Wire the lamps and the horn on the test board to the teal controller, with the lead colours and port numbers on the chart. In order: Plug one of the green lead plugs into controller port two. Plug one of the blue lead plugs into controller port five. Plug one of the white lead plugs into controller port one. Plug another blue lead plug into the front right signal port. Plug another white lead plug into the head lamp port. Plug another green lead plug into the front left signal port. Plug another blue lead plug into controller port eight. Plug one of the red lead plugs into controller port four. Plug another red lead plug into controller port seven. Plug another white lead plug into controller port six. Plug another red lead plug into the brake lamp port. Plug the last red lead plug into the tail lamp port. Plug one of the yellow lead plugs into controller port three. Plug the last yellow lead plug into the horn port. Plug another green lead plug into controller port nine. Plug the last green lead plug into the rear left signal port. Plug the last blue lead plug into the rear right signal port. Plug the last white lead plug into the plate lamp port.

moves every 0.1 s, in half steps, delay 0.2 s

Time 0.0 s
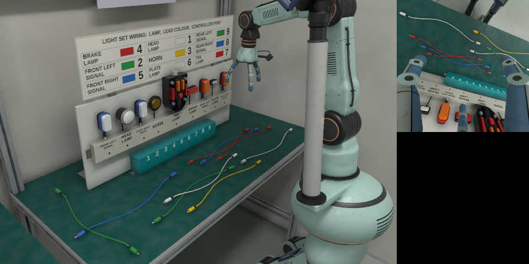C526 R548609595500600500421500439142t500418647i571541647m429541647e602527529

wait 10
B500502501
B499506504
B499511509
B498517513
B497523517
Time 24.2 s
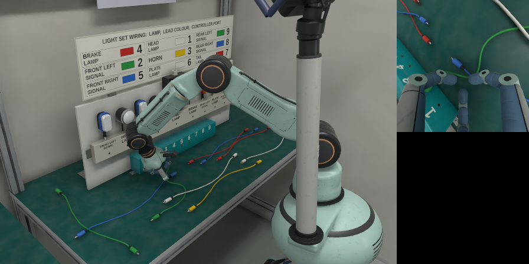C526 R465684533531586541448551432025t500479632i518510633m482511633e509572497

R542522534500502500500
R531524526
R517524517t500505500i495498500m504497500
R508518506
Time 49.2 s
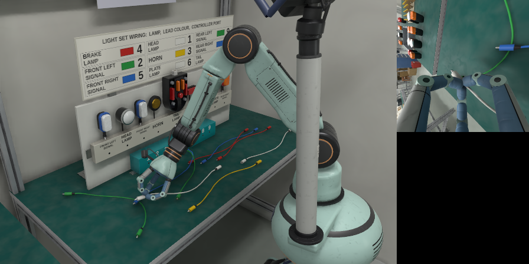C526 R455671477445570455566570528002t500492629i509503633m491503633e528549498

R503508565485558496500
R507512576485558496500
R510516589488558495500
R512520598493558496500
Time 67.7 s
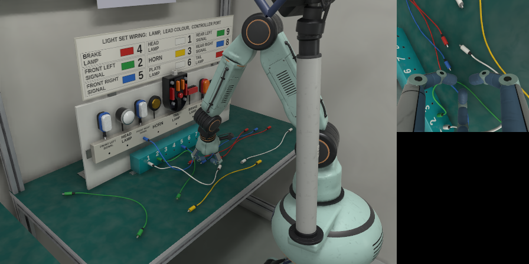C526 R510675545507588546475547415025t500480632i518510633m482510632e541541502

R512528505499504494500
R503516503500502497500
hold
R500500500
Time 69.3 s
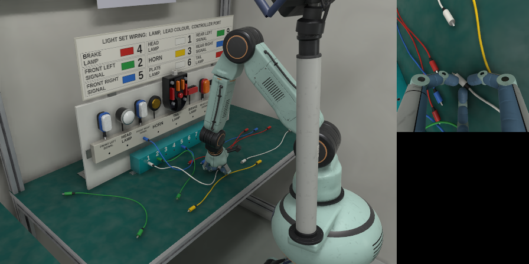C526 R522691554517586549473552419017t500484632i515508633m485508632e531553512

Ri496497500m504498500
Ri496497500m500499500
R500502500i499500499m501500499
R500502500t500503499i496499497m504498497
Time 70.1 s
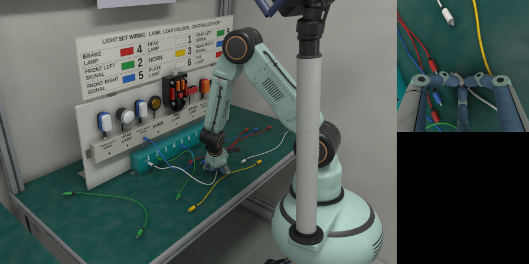C526 R522692553517586549473552419010t500485631i510506632m489506632e531554513

R500470500t500501500i496498498
R500456500t500502499i495498497
R500468500m505498497
R500488500
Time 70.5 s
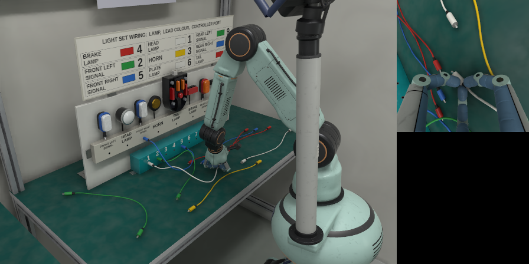C526 R522687554517586549473552419008t500486631i509505632m490505632e533551511

Rm505499497
Ri495499497
R500498500
R497486500500500503500
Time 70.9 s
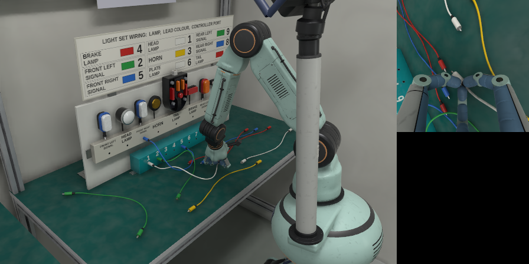C526 R522684553517586549473552419007t500487630i509504632m490505631e536548510

R490470497503498505500i494499496
R476450491505492509500
R460434485505482512500
R443422478505472512500
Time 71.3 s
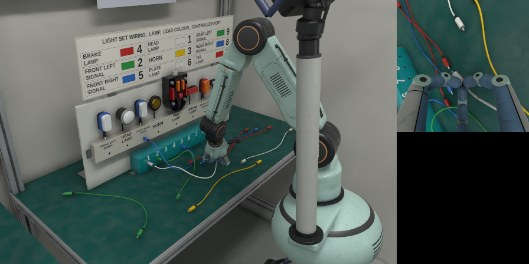C526 R520679553514585550472552419006t500487630i509504632m490505631e538546508

R428418474505462512500t500502500i494497497m506498497
R419422472505456509500
R415430471506454508500i493497496m507497496
R406440469506452505500t500503499i491497494m508496495
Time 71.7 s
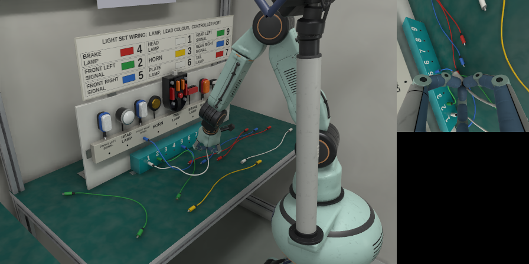C526 R506662548493583555487554417006t500488630i509504632m490505632e549536498

R402452468507450501500t500504499i490496494m509496494
R396464469510448498500
R395476470510450498500i490497494m510497494
R389492471511450496500
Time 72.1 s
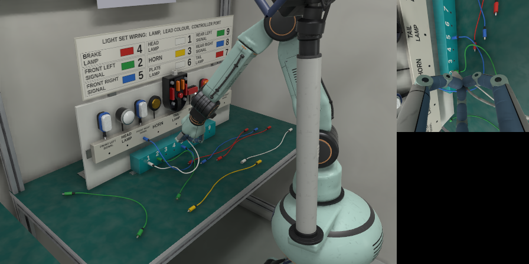C526 R484650541472580553517558420003t500491629i509502632m490503632e555532493

R388508472511452493500t500503499i489496493m511496493
R391524478509458492500
R398536485511464493500
R411540494508474496500
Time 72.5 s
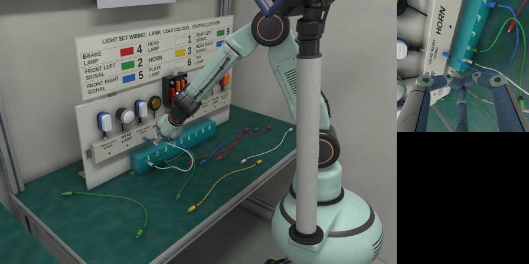C526 R460649535458578546547562437002t500491629i509502633m490503633e547536493

R429540504504486498500
R453530510
R470520511
R486510507t500502500i490497493m510497494
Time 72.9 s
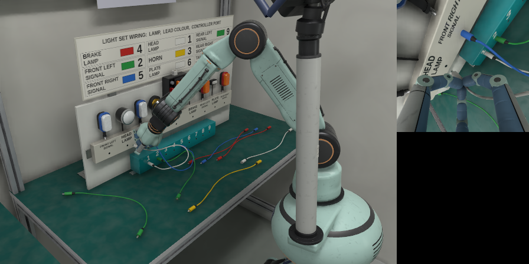C526 R442657534453578543558563449002t500492630i509502633m490503633e532546495

Rt500501500i491498494m509498495
hold
hold
hold
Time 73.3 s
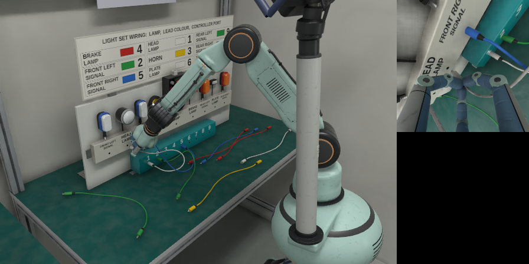C526 R439659535453577543558563449002t500492630i509502633m491503633e529549496

hold
hold
hold
hold
hold
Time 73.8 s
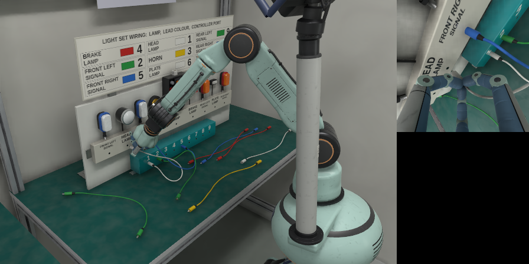C526 R439659535453577543558563449002t500492630i509502633m491503633e529549496

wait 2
R499500502506500502500
R496500502515504504500
R492498501516506506500
R489498504
R491500508
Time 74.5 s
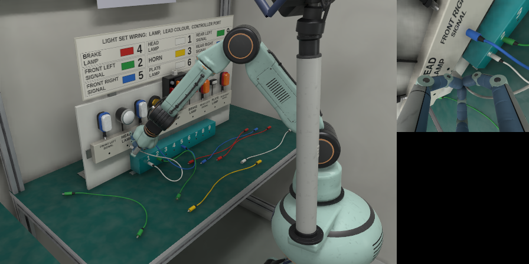C526 R439659535452574547556567451002t500492630i509502633m491503633e528549496

R491500508
R492500506
R492500506
R490500510t500502500i490497494m510497494
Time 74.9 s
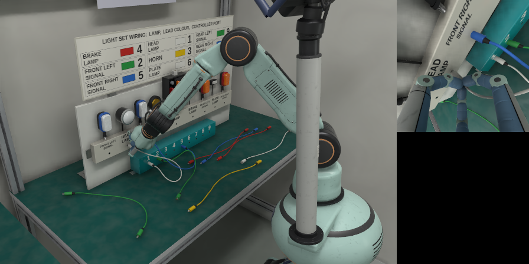C526 R436659537452572550555569453002t500492630i509502633m491503633e526551495

R488500511t500503499i489496493m510496493
R488498511i488495491m511495492
R487500513t500503498i487495491
R487500513
